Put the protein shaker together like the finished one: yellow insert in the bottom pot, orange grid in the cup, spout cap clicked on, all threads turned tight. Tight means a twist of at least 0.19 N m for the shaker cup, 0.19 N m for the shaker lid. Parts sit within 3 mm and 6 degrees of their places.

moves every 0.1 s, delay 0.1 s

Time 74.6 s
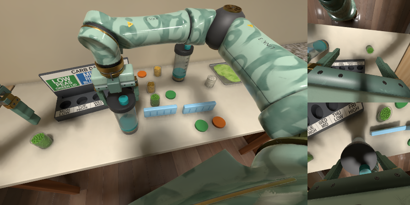C551 R473584324501600501600499509096e543530337 L411567294500600501400500493110e373533235 E474551

R500511500499557500500
R501511500499557501500
R501511500500555501500
R500500501500480499500
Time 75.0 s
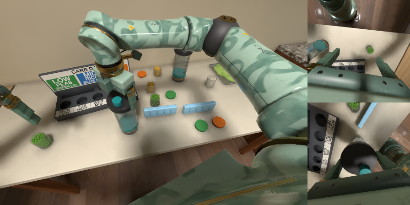C551 R473584324501600500577500436096e543535338 L411567294500600501400500493110e373533236 E474551

hold
hold
hold
R501500499
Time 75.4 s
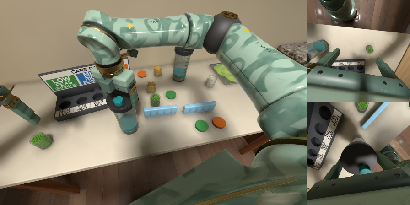C551 R473584324501600501591499459096e543533337 L411567294500600500400500493110e373533235 E474551

hold
hold
hold
R500500499500500500514
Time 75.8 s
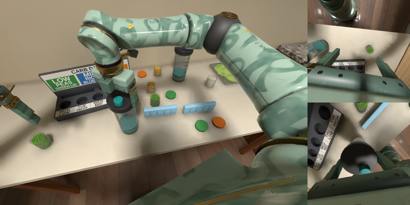C551 R473584324501600500591499459096e543533337 L411567294500600500400500493110e373533235 E474551

hold
hold
hold
R501498500
R501491500
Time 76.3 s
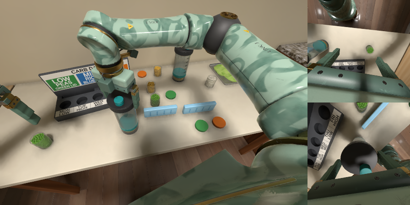C551 R473584323501600500591499459110e543533337 L411567294500600500400500493110e373533235 E474551

R500480500
R500466499
R505457499
R519459499
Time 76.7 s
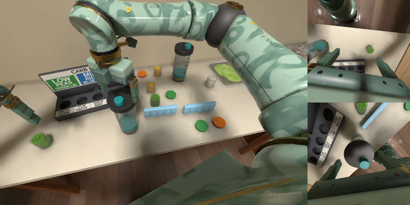C551 R473573323501600500591499459110e543528337 L411568294500600500400500493110e373533235 E474551

R534468499
R546481500
R552491500
R553496499
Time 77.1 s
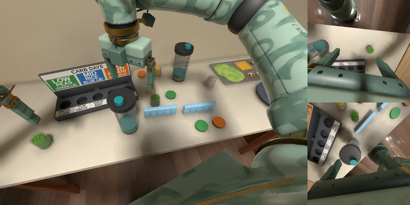C551 R488562323501600500591500459110e554520337 L411568294500600500400500493110e373533235 E474551

R548497499
R536497499
R523498499
hold
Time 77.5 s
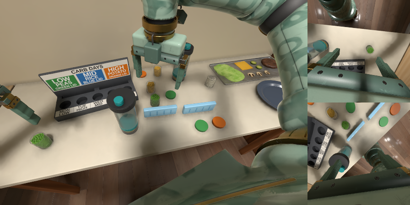C551 R505560323500600500591500459110e573521334 L411567294500600500400500493110e372533235 E474551

R503500500
hold
hold
hold
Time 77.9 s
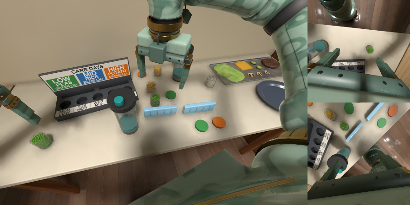C551 R507560323501600500591499459110e576521334 L411568294500600500400500493110e373533235 E474551

hold
hold
hold
hold
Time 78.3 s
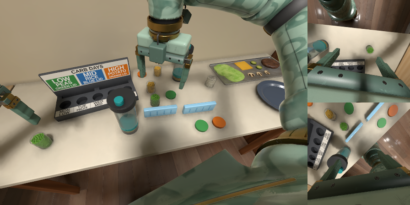C551 R507561323501600500591499459110e576521334 L411568294500600500400500493110e373533235 E474551

done
